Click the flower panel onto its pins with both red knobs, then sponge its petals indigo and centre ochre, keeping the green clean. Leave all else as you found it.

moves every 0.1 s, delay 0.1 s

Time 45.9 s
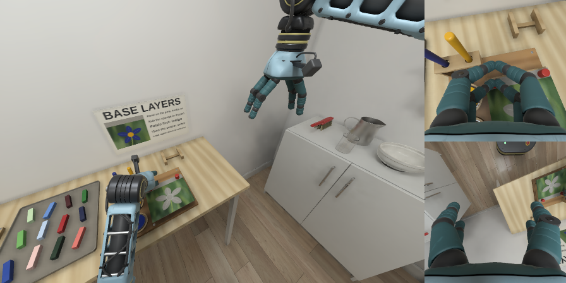C537 R540539340500600500401500484112t519434631i519566631m481566631r481434631e584505281 L435613340477570567595500532000t519505629i519494628m481494630r481505630e444622243

Lt500488493i500519488m500523485r500477484
L499499498501500500500t500514503i500487503m500488501r500513501
L494498496505499502500t500521503i500481503m500482501r500519501
L488497494511497505500m500482501r500519501
L482497491516495507500t500511501m500488501r500513501
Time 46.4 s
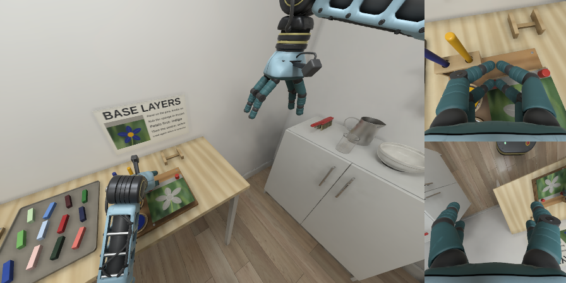C537 R540539340500600500401500484112t519434631i519566631m481566631r481434631e584505281 L435613339477570568595500532009t519514630i519488630m481489630r481511630e444622242

L479497489519494509500t500502500i500495500r500505500
L478497488521494510500i500499500m500499500r500501500
L478498488522494510500e487502454
L477500488522493510500t500499500i500501500m500501500r500499500e489500455
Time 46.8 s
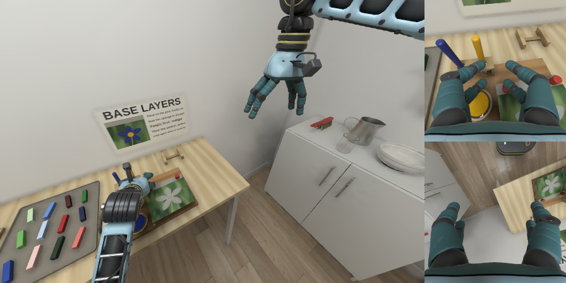C537 R540539340500600500401500484112t519434631i519566631m481566631r481434631e584505281 L428612337467553578592502538031t519524631i519476631m481477631r481523631e441624230

L477501488522493510500t500499500
L477501488522493510500t500499500i500501500
L477501489522494511500t500499500i500501500
L477502491521494511500t500499500i500501500
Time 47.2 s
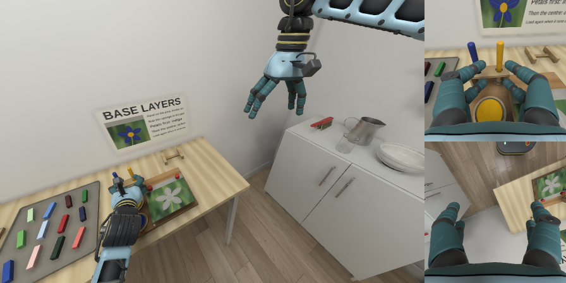C537 R540539340500600500401500484112t519434631i519566631m481566631r481434631e584505281 L421611334457531585589501545029t519523631i519477631m481478631r481522631e438624216

L479502494520495510500t500499500i500501500m500501500r500499500
L481502501514496507500t500499500i500501500
L483502508509498504500
L485501513
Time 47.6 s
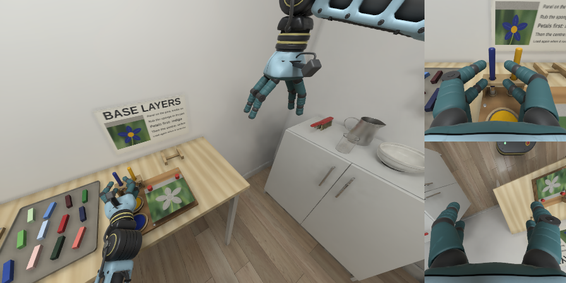C537 R540539340500600500401500484112t519434631i519566631m481566631r481434631e584505281 L413611332449504586586500551027t519522631i519478631m481479631r481522631e443623209

L487500515
L491500511e491502513
hold
hold
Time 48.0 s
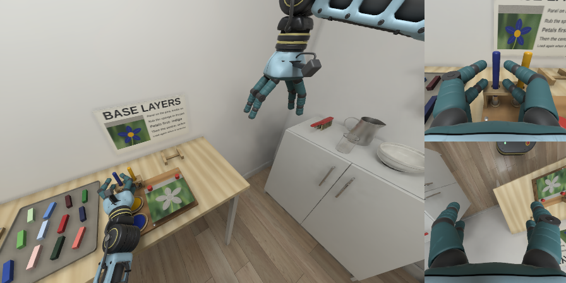C537 R540539340500600500401500484112t519434631i519566631m481566631r481434631e584505281 L408611336448500586586500552026t519521631i519479631m481479631r481521631e442624214

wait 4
L500500499
hold
hold
L501500500t500495500i500505500m500504500r500495500
L501500501
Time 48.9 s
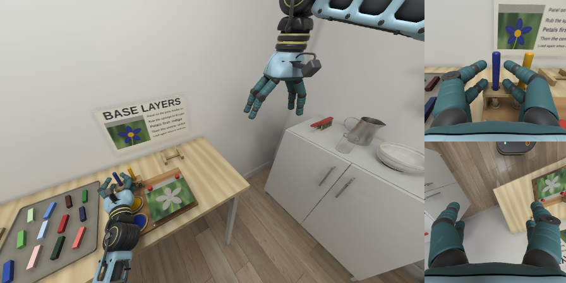C537 R540539340500600500401500484112t519434631i519566631m481566631r481434631e584505281 L408611337448500586586499552026t519521631i519479631m481479631r481521631e441624214

Lt500495500m500504500
Lt500495500i500505500m500504500r500495500
Lt500495500i500505500m500504500r500496500
Lt500495500i500505500m500504500r500496500
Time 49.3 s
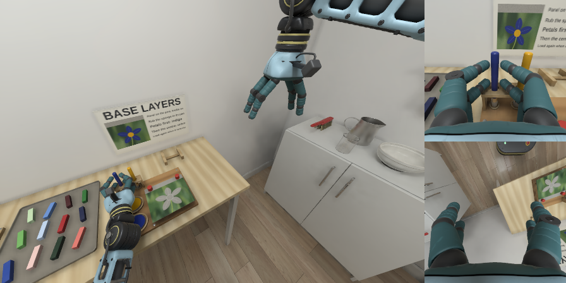C537 R540539340500600500401500484112t519434631i519566631m481566631r481434631e584505281 L409611337448500586586499552014t519515631i519484631m481484631r481515631e441624215

Lt500495500i500505500m500504500r500495500
Lt500500499i500499500m500504500
Lt500498499i500503499m500502499r500498499
Lt500495497i500509496m500507497r500494497
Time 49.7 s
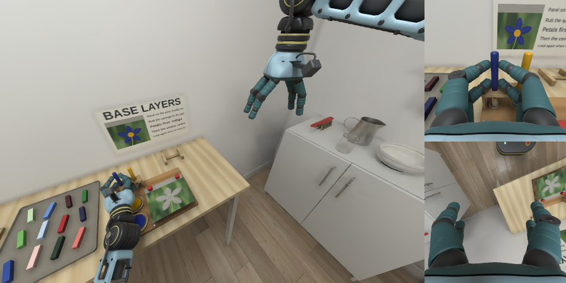C537 R540539340500600500401500484112t519434631i519566631m481566631r481434631e584505281 L409611337448500586586499552011t519512631i519485632m481486631r481513631e441624215

Lt500491497i500514494m500511495r500490495
L500498499i500514494m500512495r500488495
L500489499i500513495
L499479500r500489496
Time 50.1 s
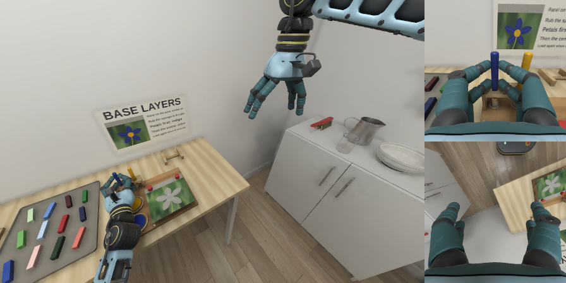C537 R540539340500600500401500484112t519434631i519566631m481566631r481434631e584505281 L409611337448500586586500552008t519511631i519487631m481487631r481512630e441624215

L499468500
L499463500
L500463499e486501512
L500469499
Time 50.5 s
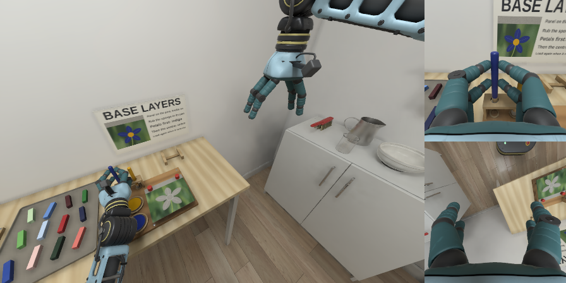C537 R540539340500600500401500484112t519434631i519566631m481566631r481434631e584505281 L408602338448500585585499552008t519511631i519487631m481487631r481512631e439624217

L500479499
hold
hold
hold
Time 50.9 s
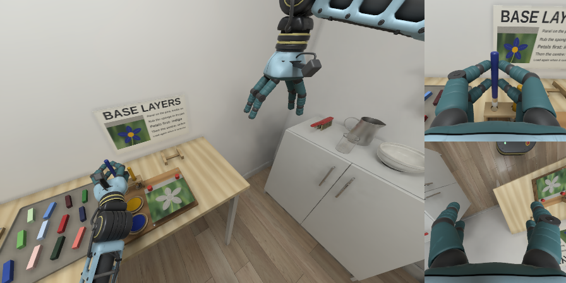C537 R540539340500600500401500484112t519434631i519566631m481566631r481434631e584505281 L408595338448500586586499552008t519511631i519487631m481487631r481512631e436624220

hold
L505500490t500491496i500516493m500514494r500487494
L511502480t500487494i500522489m500520490r500481490
L521506466t500486494i500523489m500521490r500480490e517495464
L528511457t500486494r500480490e523491452
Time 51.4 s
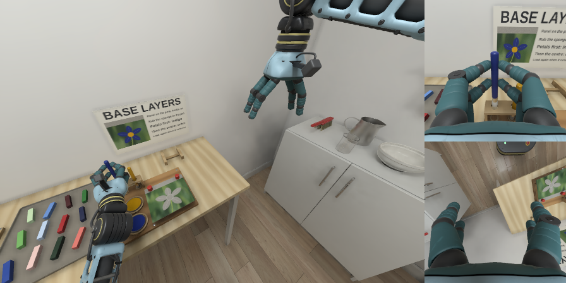C537 R540539340500600500401500484112t519434631i519566631m481566631r481434631e584505281 L410595335448500586586499552007t519511631i519487631m481487630r481511630e437624217

L533516451e527484443
L535519449e527478440
L535520450e521473441
L533520452e511471446
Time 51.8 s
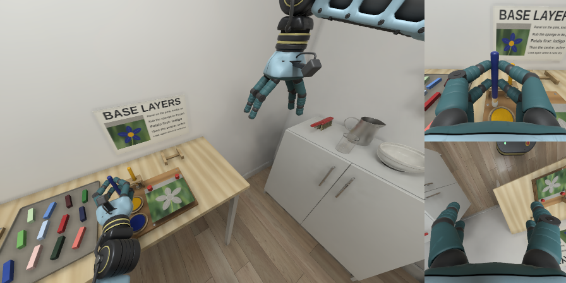C537 R540539340500600500401500484112t519434631i519566631m481566631r481434631e584505281 L420600321448500586586499552007t519511630i519487631m481488630r481511630e445620200

L528518460
L521516469
L513515480
L506513489
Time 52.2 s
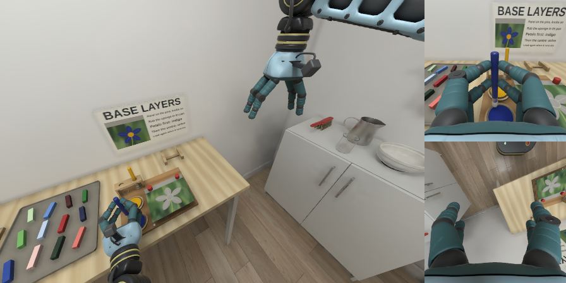C537 R540539340500600500401500484112t519434631i519566631m481566631r481434631e583505281 L429606307448500586586499552007t519511630i519487631m481488630r481511630e447611185

L502509495
hold
hold
hold
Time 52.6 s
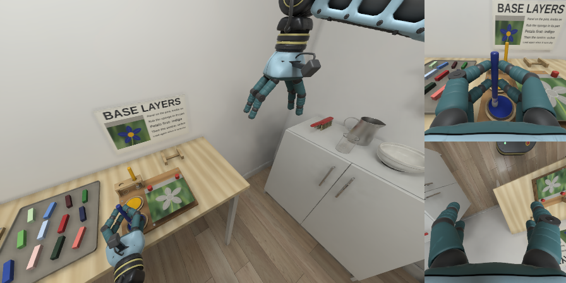C537 R540539340500600500401500484112t519434631i519566631m481566631r481434631e583505281 L431609305448500586586499552007t519511630i519487631m481488630r481511630e445610182

L500501499
hold
L503501501
L507501503
L512501506
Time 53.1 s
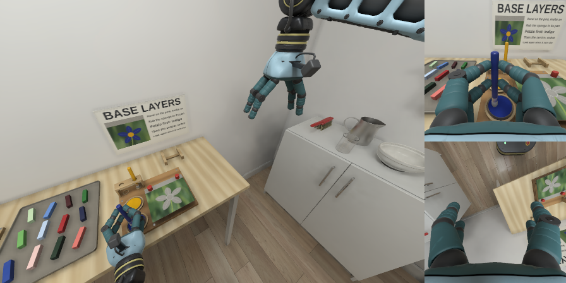C537 R540539341500600500401500484112t519434631i519566631m481566631r481434631e583505281 L431609305448500585585500552007t519511631i519488631m481487630r481511630e445610183

L515501509
hold
L501501500
L491501494
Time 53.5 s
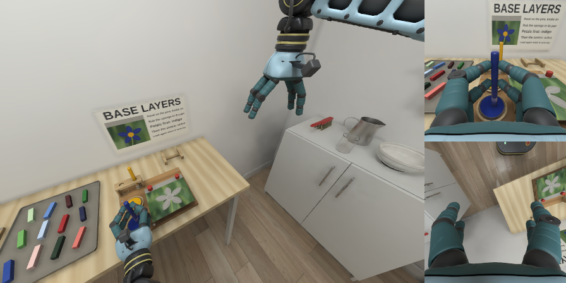C537 R540539341500600500401500484112t519434631i519566631m481566631r481434631e583505281 L435609307448500585585500552007t519511631i519488631m481487630r481511630e448612185

L485501490
hold
L498501498
L507499504
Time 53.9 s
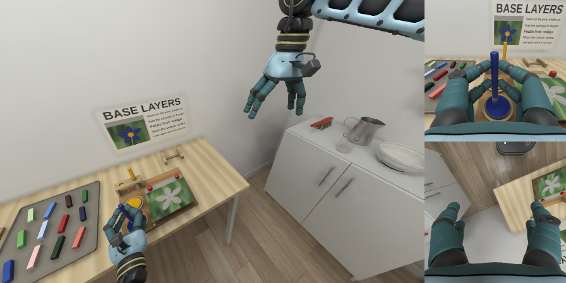C537 R540539341500600500401500484112t519434631i519566631m481566631r481434631e583505281 L432609305448500586586499552007t519511630i519487631m481488630r481511630e445610183

L513495507
L515488509
L515478510
L520477516500500500500
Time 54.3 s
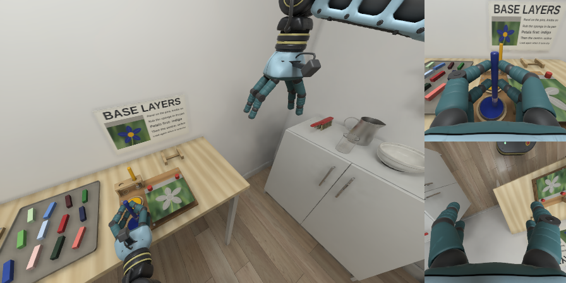C537 R540539340500600500401500484112t519434631i519566631m481566631r481434631e583505281 L436607308448500585585499552007t519511631i519487631m481488630r481511630e448612185

L528481528e522516536
L536489539e515522551
L540494545e503525562
L536500540e497521556
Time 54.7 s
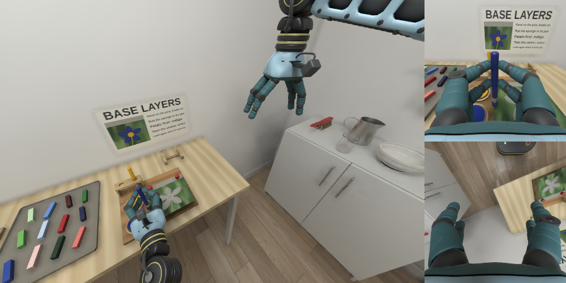C537 R540539340500600500401500484112t519434631i519566631m481566631r481434631e583505281 L443602315447500585585500553007t519511631i519487631m481488630r481511630e455616195

L526505529e496513541
L516510516
L507511507
L502509502
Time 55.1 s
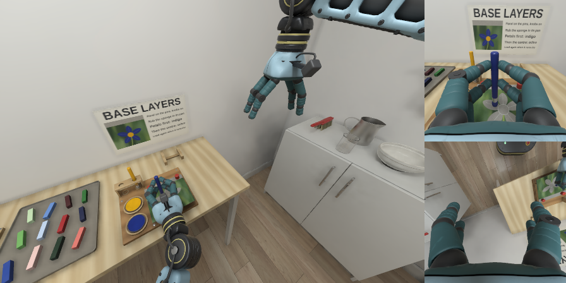C537 R540539340500600500401500484112t519434631i519566631m481566631r481434631e584505281 L454603327447500585585500553007t519511631i519487631m481488630r481511630e455621210

L500505500
hold
hold
L496501501
L493500503
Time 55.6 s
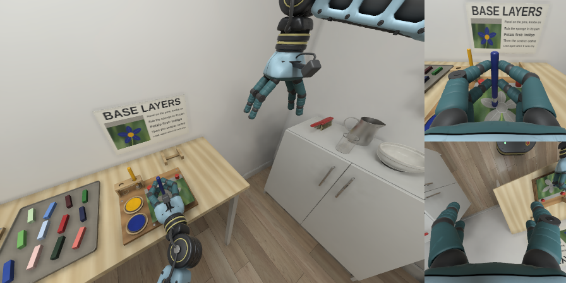C537 R540539340500600500401500484112t519434631i519566631m481566631r481434631e583505281 L454605327448500585585500552007t519511631i519487631m481488630r481511630e454622211

L489500503
L487500502
L485501499
L485501496
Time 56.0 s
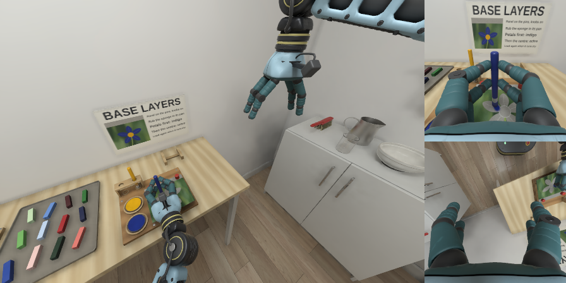C537 R540539340500600500401500484112t519434631i519566631m481566631r481434631e583505281 L451605328448500585585499552007t519511631i519487631m481488630r481511630e453622211

L485501493
L487501491
L495501491
L504500492
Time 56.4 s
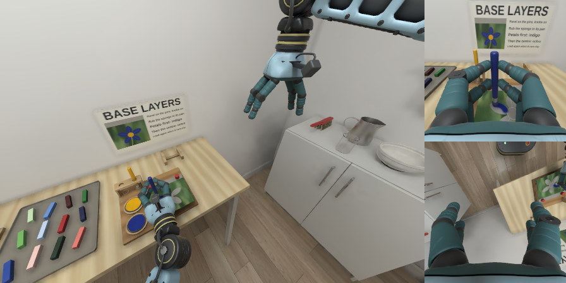C537 R540539340500600500401500484112t519434631i519566631m481566631r481434631e583505281 L447605327448500586586499552007t519510630i519487631m481488630r481511630e451622209

L511500494
L514500497
L514500499t500487495i500523488m500521489
L514500502
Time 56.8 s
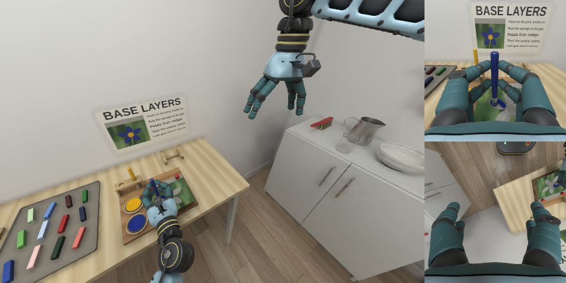C537 R540539340500600500401500484112t519434631i519566631m481566631r481434631e584505281 L450605325448500585585500552007t519511631i519487631m481488631r481511630e452622208

L513500505
L511500506
L510498502
L509497497
